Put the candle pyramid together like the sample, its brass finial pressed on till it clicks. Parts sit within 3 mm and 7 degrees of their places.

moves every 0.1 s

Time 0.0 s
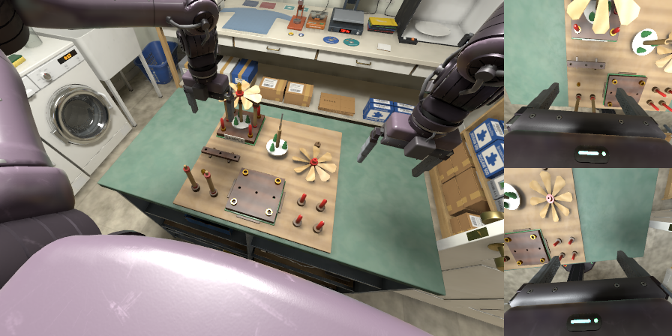C557 R577600315500600500594500466110e608513249 L469608369500600500594500466110e418521317 E519556

R500499499 L500499498
R500497499 L500497498
R500491498e499492503 L500490499e504492502
R500482498e499483503 L500482499e504483502
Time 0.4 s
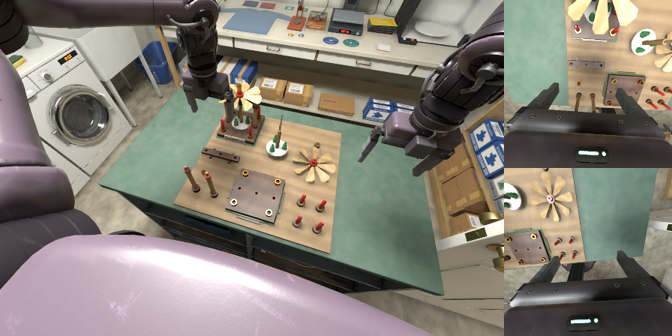C557 R577600315500600500594500467110e608514248 L469608369500600500594500466110e418522317 E519556

R500476498e499478502 L500476498e504478502
R500473498e498478502 L500473498e504478501
R500476499e498479503 L500475498e504480501
R500481499e498481504 L500480499e504481502
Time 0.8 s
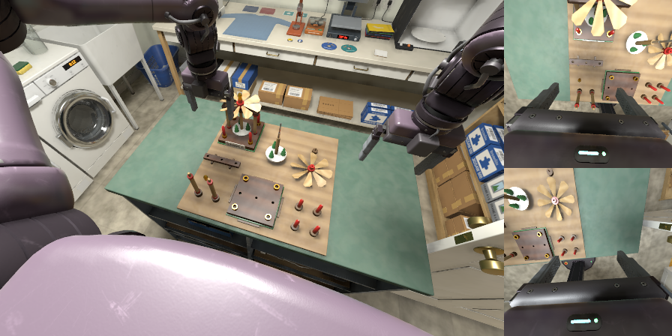C557 R577598315500600500594500467110e608513248 L469606369500600500594500466110e418522317 E519556

R500481499e499481503 L500481499e504481502
R500483499e499482503 L500483499e504482503
R500489498e500486504 L500489498e503486503
hold
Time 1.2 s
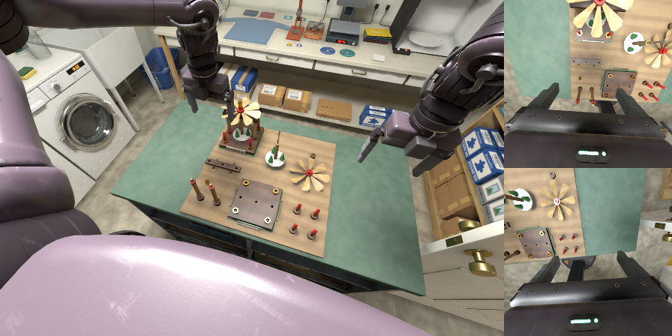C557 R577600315500600500594500466110e608513249 L469608369500600500594500466110e418521317 E519556

hold
R500500499 L499500499
hold
hold
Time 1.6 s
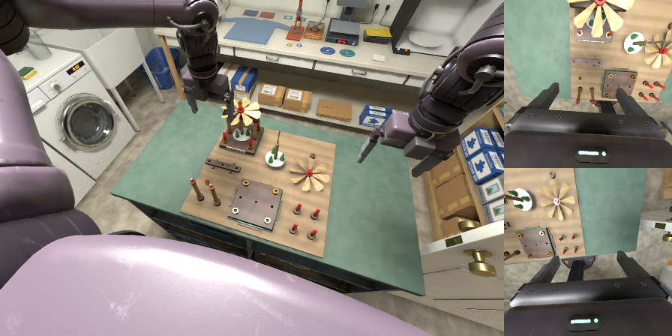C557 R577601315500600500594500466110e608513249 L469609369500600500594500466110e418521317 E519556

B500502504
B501509516
B502518532
B502527547
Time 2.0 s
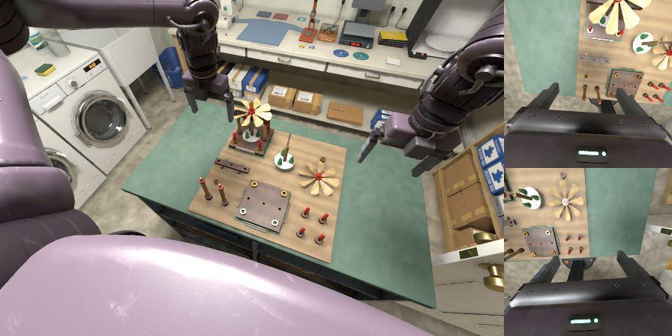C557 R576601316499600500594501466110e607513247 L468608369499600500594501466110e418521319 E519556

B501534558
B501538565
B502538566
B502536563
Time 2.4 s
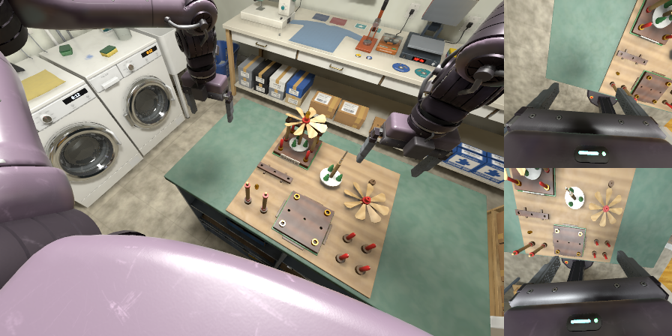C557 R577600315500600500594499467110e609513247 L469609368500600500594499466110e418521315 E519556

B501532556
B501525544
B501516530
B501507513
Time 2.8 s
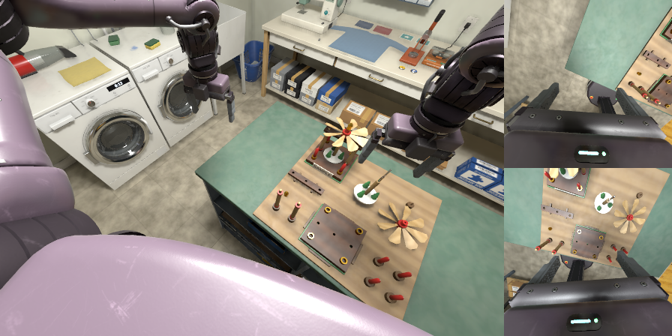C557 R579600315501600500594499467110e611513247 L470609368501600500594499466110e421521316 E519556

hold
hold
hold
hold
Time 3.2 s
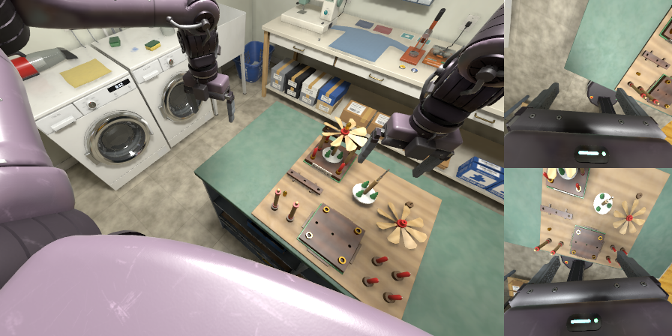C557 R578601315500600500594500466110e607513249 L469608369500600500594500466110e417521317 E519556

hold
hold
hold
hold
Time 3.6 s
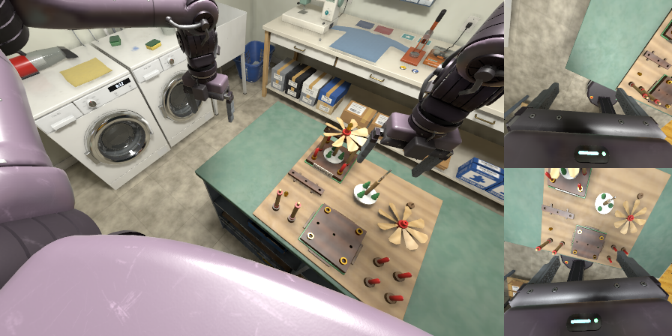C557 R578600315500600500594500467110e608513249 L469609369500600500594500466110e418521317 E519556

hold
E499500
E486501
E459502
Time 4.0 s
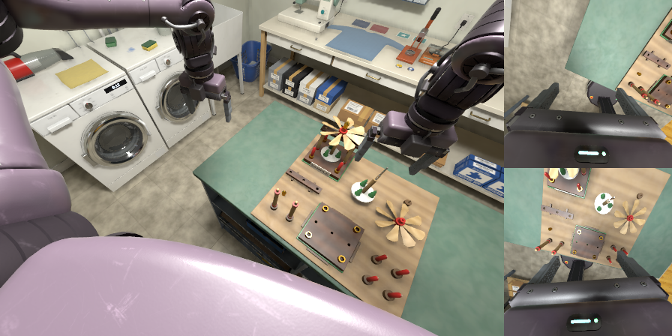C557 R576600316500600500595500468110e607513250 L467609368500600500595500467110e416521316 E518556

E425504
E396506
E382507
E385506
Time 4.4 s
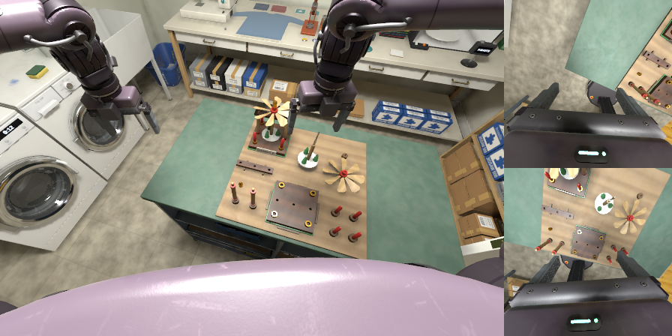C559 R531600343500600500599500513110e589513297 L410608341500600500599500513110e388521272 E492558

E406505
E441503
hold
hold
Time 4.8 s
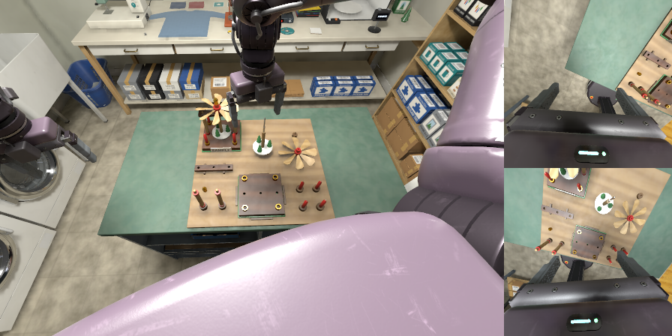C559 R501600348500600500592500538110e569512319 L385608315500600500593500538110e382521242 E477559

hold
hold
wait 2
R510509496500493500460
R520520493500485500460
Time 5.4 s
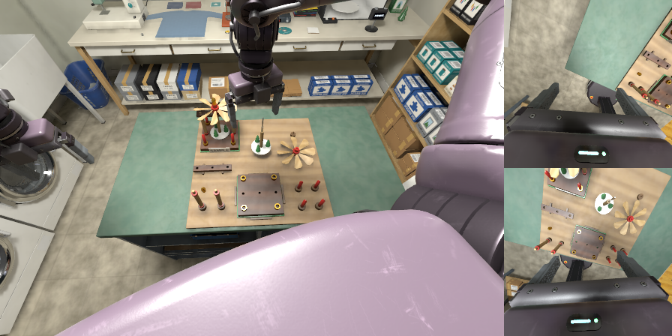C559 R502601347500600500590500543110e570513319 L385608314500600500592500538110e382521241 E477559

R529529491500479500460
R535535490500474500500
R537538489500472501500
R537539488500472501460e528528498
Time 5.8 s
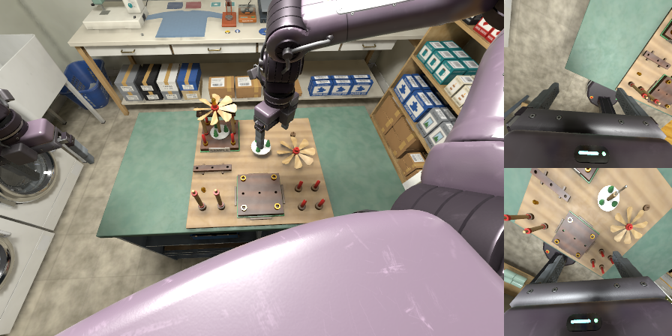C559 R516616343500600500568500573086e581520318 L384608314500600500592500538110e382521241 E477559

R536538488500472500460e530534497
R536538488500472500462e529535494
R536538488501472500500e528537490
R535538489501473500500e528537486
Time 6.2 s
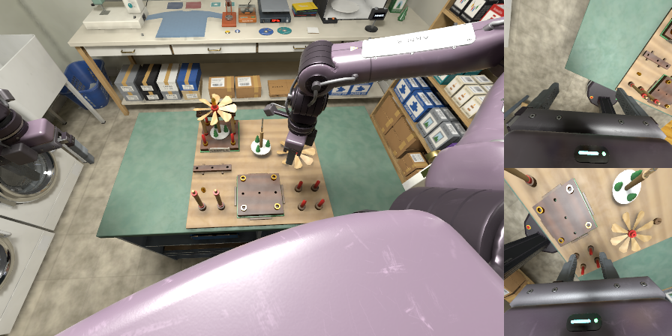C559 R532634338500600500531500595036e596536314 L384608314500600500592500538110e382521241 E477559

R532540489500475500500e523535486
R527542491500479500500e517530488
R519543494501485500500e507525495 Le501501504
R511540497501491500500e499519502 Le501501504
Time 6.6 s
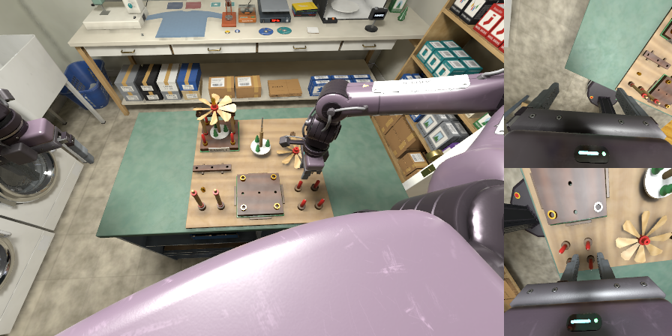C559 R543653335499600500500500600033e604550308 L384608314500600500592500538110e381521242 E477559

R505529498500496500500e495510505
R501516498e494506505
R500506498
R500501498
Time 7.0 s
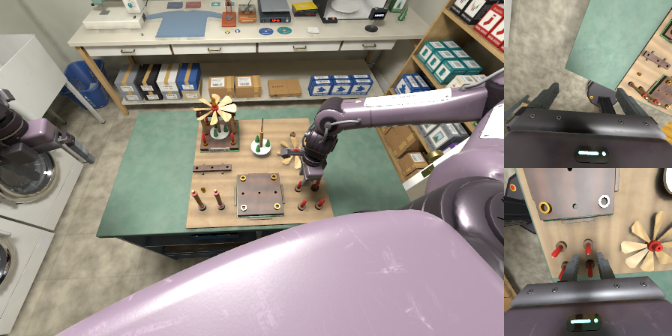C559 R545662334500600499496501600033e603553309 L384608314500600500592500538110e381521241 E477559

hold
hold
hold
hold
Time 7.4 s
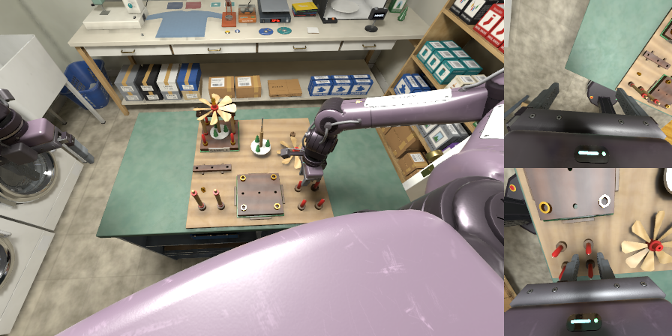C559 R545662334499600500497500600033e603553309 L384608314500600500592500538110e381521241 E477559

R499498499
hold
hold
hold
R499508498
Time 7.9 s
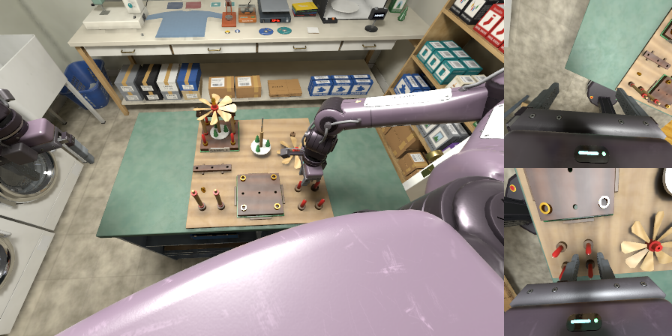C559 R545662334499600500497500600033e603553309 L384608314500600500592500538110e381521241 E477559

R499516498
R499520499
R499520499
R500516498
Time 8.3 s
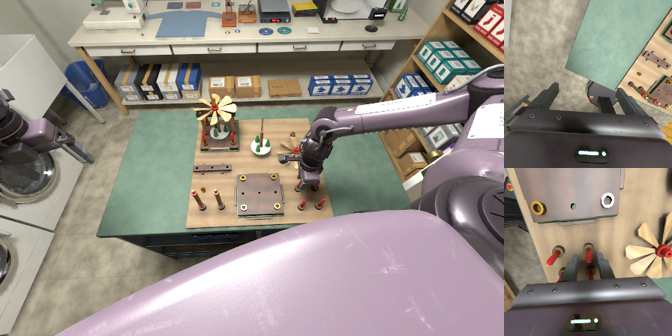C559 R544670334500600499497501600033e600556312 L384608314500600500592500538110e381521241 E477559

R500509499
R500503499
hold
hold
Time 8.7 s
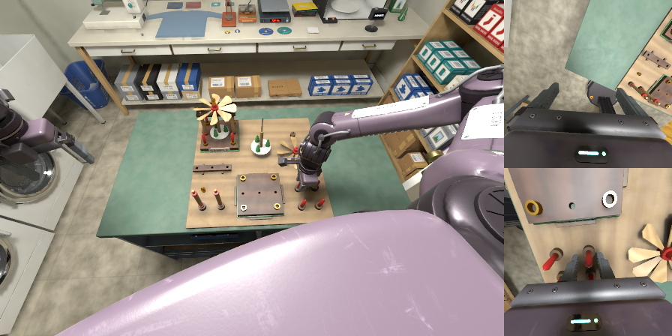C559 R544673334499600500497500600033e599557313 L384608314500600500592500538110e381521241 E477559

hold
R500500499500499500474
hold
hold
hold
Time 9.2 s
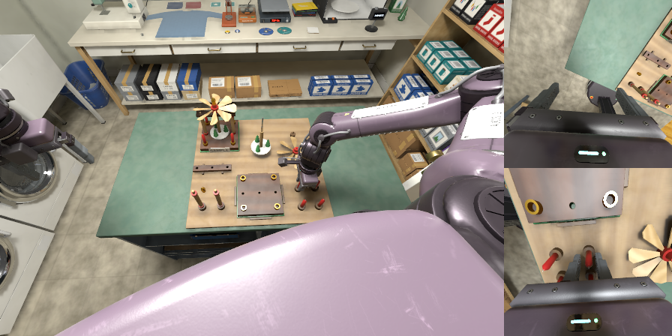C559 R544673334499600500496500600020e599557313 L384608314500600500592500538110e381521241 E477559

hold
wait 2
R500499498500500500496
hold
hold
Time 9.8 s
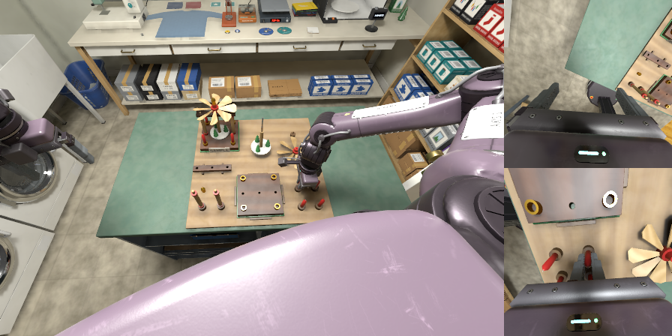C559 R544673334499600500496500600011e599557313 L384608314500600500592500538110e381521241 E477559

R500493498
R500485498
R497475499
R492468500
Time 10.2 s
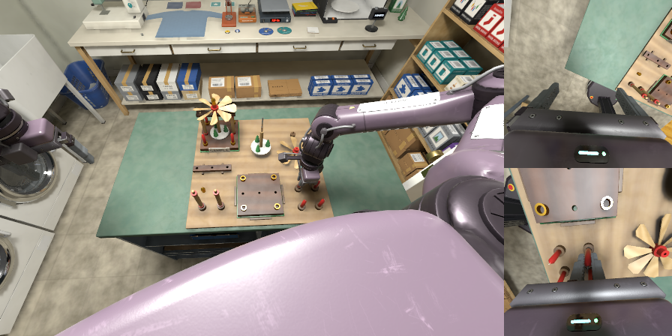C559 R543665334499600500496500600011e601555311 L384608314500600500592500538110e381521241 E477559

R479472502e486491512
R464480504
R455489506
R451496507
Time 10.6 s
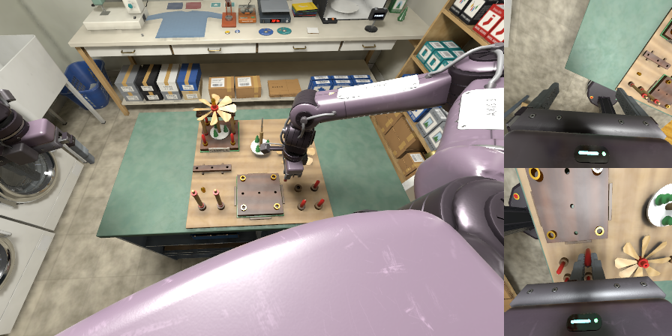C559 R530658336500600500496500600011e592553319 L384608314500600500592500538110e381521242 E477559

R450498506
R451498505e452501523
R452498505
R452497506
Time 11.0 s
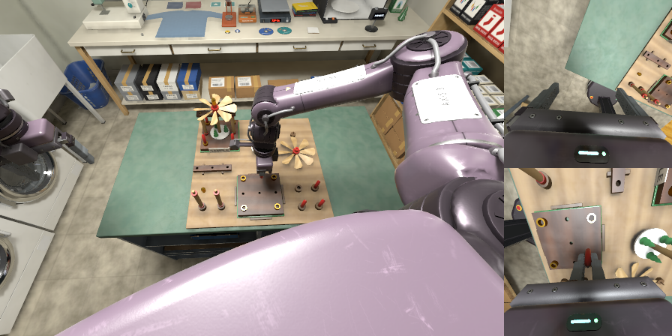C559 R505657340500600499496500600011e573553329 L384608314500600500592500538110e382521241 E477559

R457499505
R463502504
R476507503
R488511501
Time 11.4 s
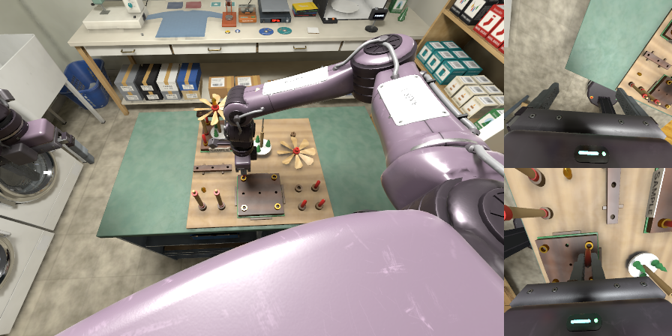C559 R491660342500600499496501600011e558556332 L385608314500600500592500538110e382521241 E477559

R497509500
R501505499
R502502499
hold
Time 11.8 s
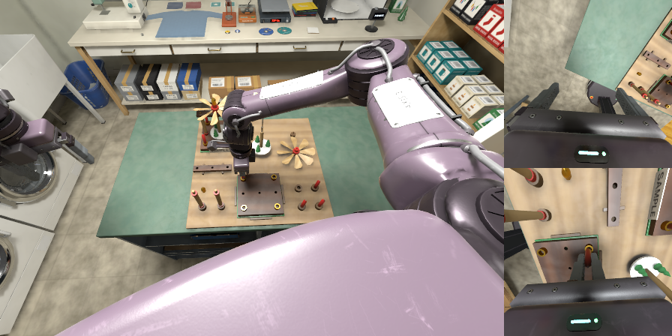C559 R490662342500600500496500600011e556558332 L384608314500600500592500538110e382521241 E477559

hold
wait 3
R502499499
hold
hold
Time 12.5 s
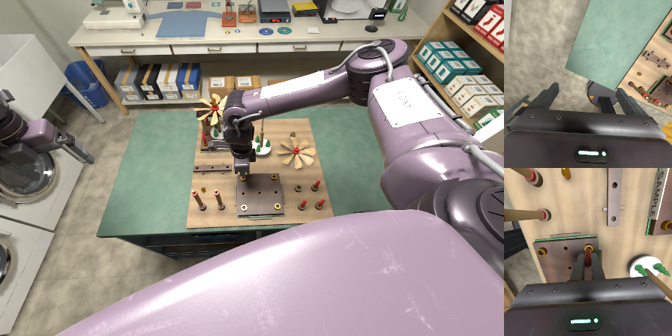C559 R491662342500600500496500600011e556558332 L385608314500600500592500538110e382521241 E477559

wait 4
R501503500
R501506500
R501508500
R501508500
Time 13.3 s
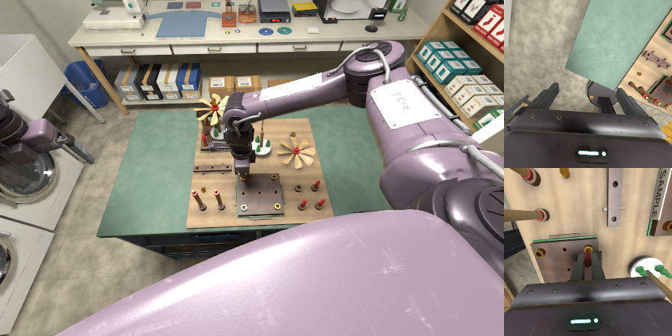C559 R491664342499600500496500600011e555559332 L384608314500600500592500538110e382521241 E477559

R501509499
R501509499e493504500
R501506499e494502500
Re496502500
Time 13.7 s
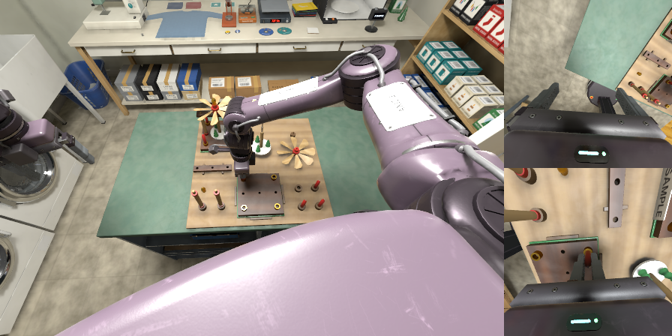C559 R490668343500600500496500600011e554560332 L384608314500600500592500538110e382521241 E477559

hold
hold
R501502499500500500522
hold
hold
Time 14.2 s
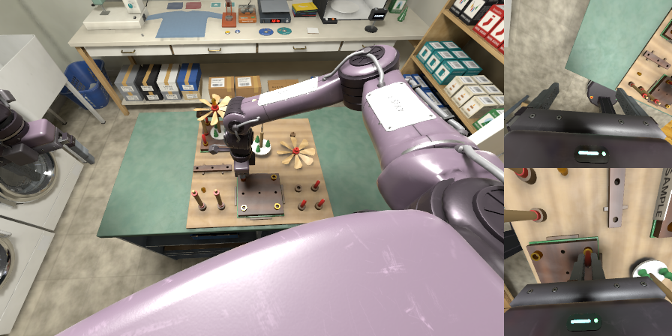C559 R490668343500600500496500600018e554560332 L384608314500600500592500538110e382521242 E477559

hold
hold
hold
hold
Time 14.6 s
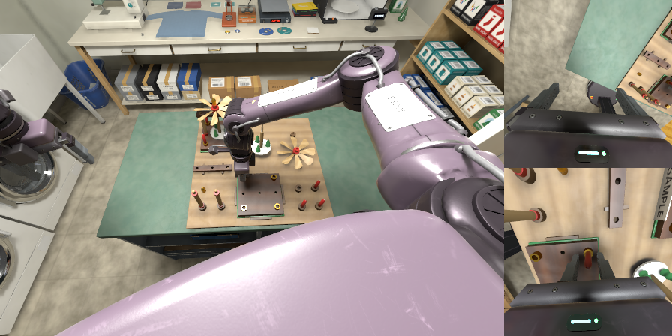C559 R491668342500600500496500600033e554561332 L385608314500600500592500538110e382521241 E477559

hold
hold
hold
R501487499
R502473498
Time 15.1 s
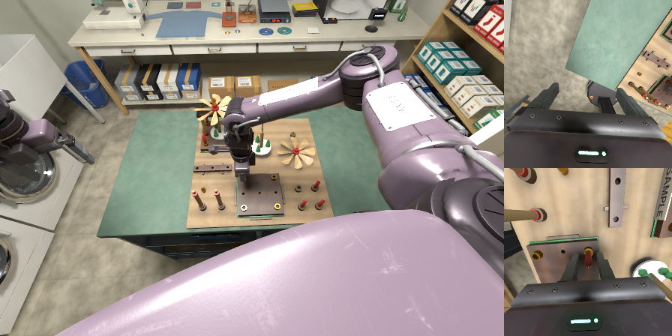C559 R491666342500600500496500600033e555560332 L384608314500600500592500538110e382521241 E477559

R507462496
R515458493e518478500
R526464487e528479496 Le502501504
R537475482
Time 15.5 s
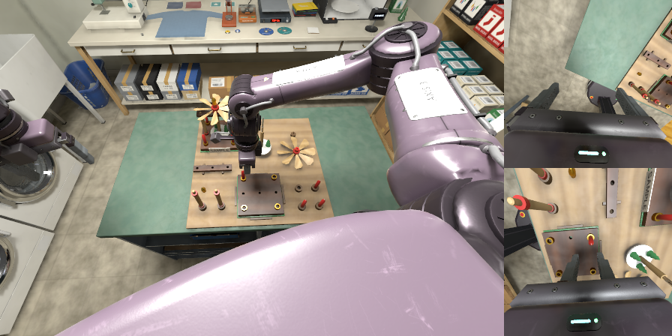C559 R495651340499600500496500600033e565550331 L385608314500600500592500538110e382521241 E477559

R544486479
R546493478
R547498477
R546501478
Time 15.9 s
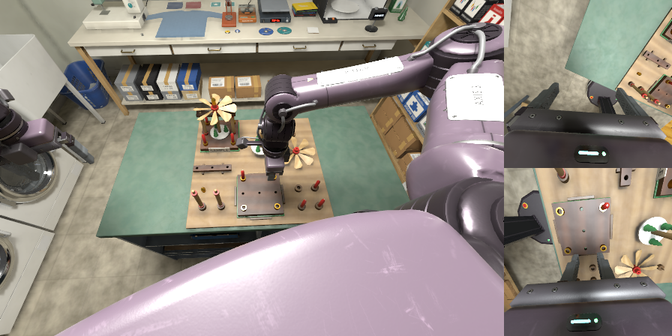C559 R516645330499600500496500600033e585549323 L384608314500600500592500538110e381521241 E477559

R545505478
R545509477
R544513478
R541518480
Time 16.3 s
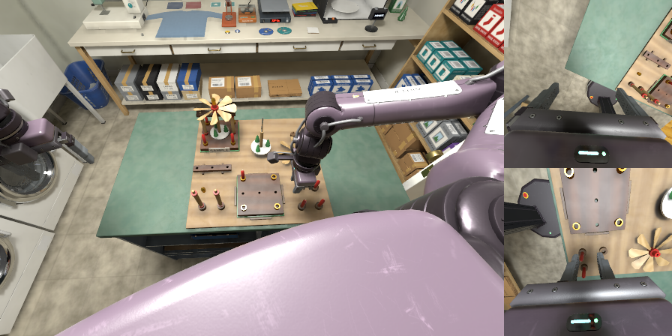C559 R536649320499600500496500600033e604552309 L384608314500600500592500538110e381521241 E477559

R531525485
R519529490
R509524495
R502514499e494501506
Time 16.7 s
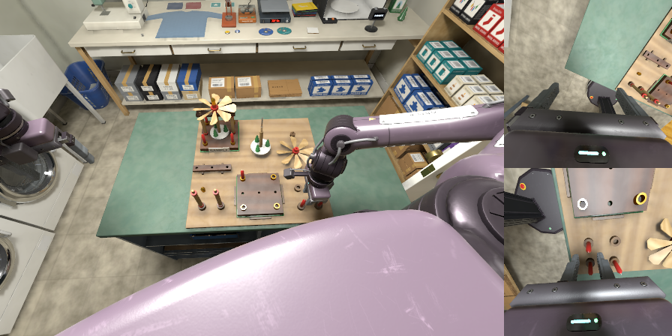C559 R545660316500600500496500600033e609555302 L384608314500600500592500538110e381521242 E477559

R500506499e494497507
Re496499503
hold
hold
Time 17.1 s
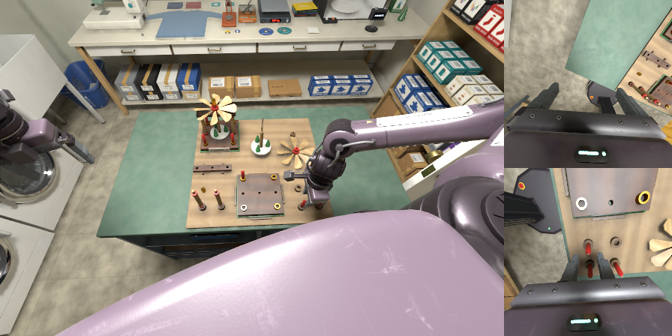C559 R546662316500600500496500600033e609554303 L384608314500600500592500538110e382521241 E477559

R500507499
R500516499e494508506
R500520498
R500520498
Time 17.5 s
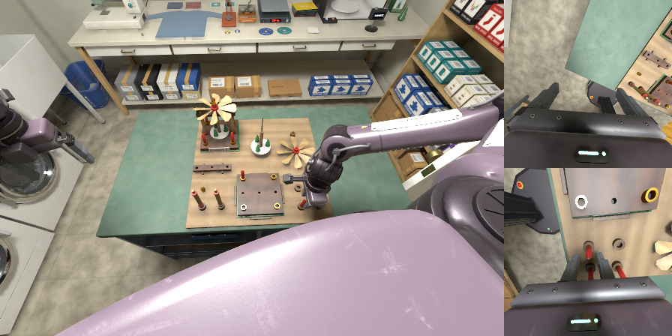C559 R546668316500600499496501600033e607557305 L384608314500600500592500538110e381521242 E477559

R500515499
R500509499
hold
R500500499
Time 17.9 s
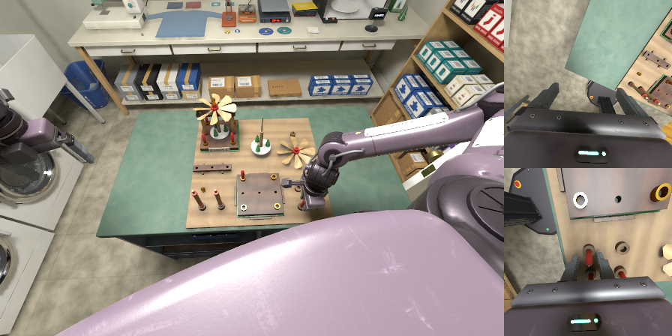C559 R545673315500600500496500600033e605558306 L384608314500600500592500538110e381521241 E477559

hold
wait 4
R499500499
hold
hold
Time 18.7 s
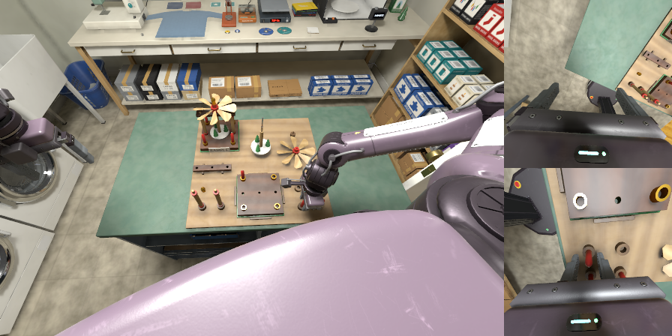C559 R545673316500600500496500600033e605558307 L384608314500600500592500538110e381521242 E477559

hold
R501499498500500500474
hold
R500499499
hold
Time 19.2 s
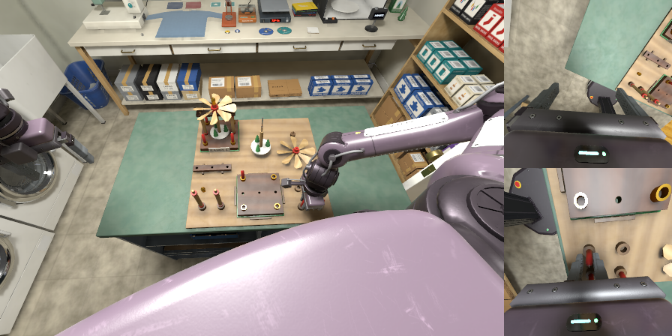C559 R545673316500600500496500600013e605558307 L384608314500600500592500538110e381521242 E477559

hold
hold
hold
R500500498500500500496
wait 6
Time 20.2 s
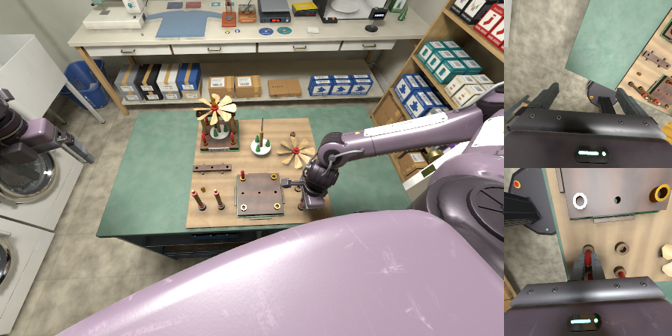C559 R545673315500600500496500600011e605558307 L384608314500600500592500538110e381521241 E477559

R500493498
R500485498
R497475498
R492468498
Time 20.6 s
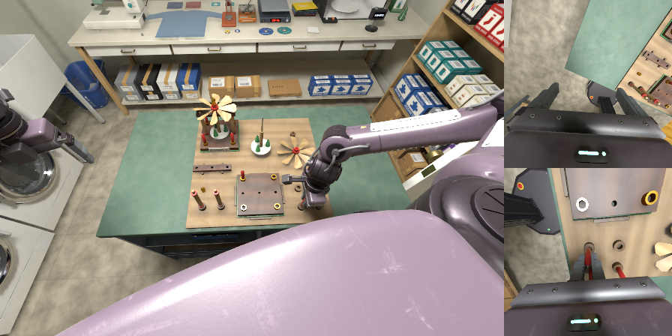C559 R544665315499600500496500600011e607557304 L384608314500600500592500538110e381521241 E477559

R478470498
R463479497
R453488497
R449494497e450500541
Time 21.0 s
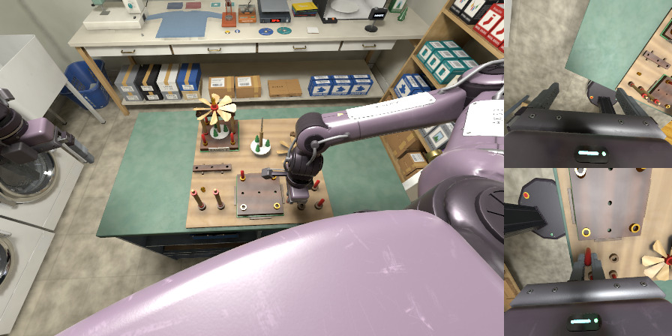C559 R527657315500600500496500600011e597556315 L384608314500600500592500538110e381521242 E477559

R449496496
R450495495
R451495494
R452496495
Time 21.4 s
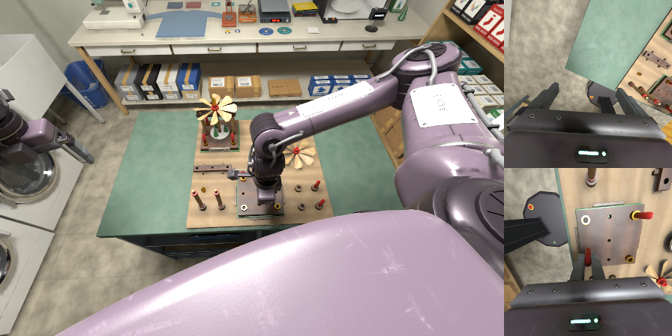C559 R505655313500600500496500600011e574558328 L384608314500600500592500538110e382521241 E477559

R457501496
R465507497e460505507
R479512498
R492514500
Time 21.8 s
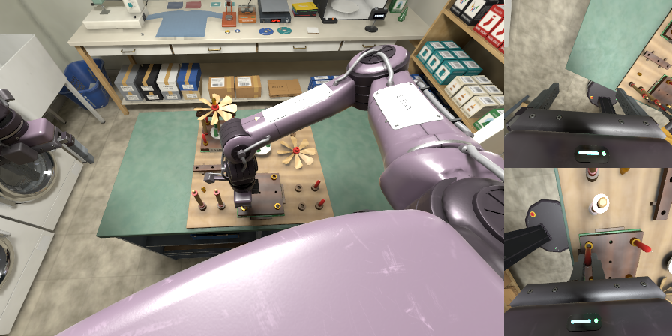C559 R492659312500600500496500600011e558560332 L385608314500600500592500538110e382521241 E477559

R500511500
R502506499
hold
hold
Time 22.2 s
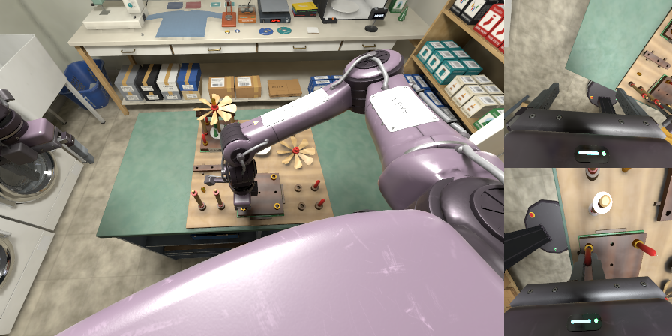C559 R492662312500600500496500600011e556562332 L384608314500600500592500538110e382521241 E477559

hold
hold
hold
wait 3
R502500499
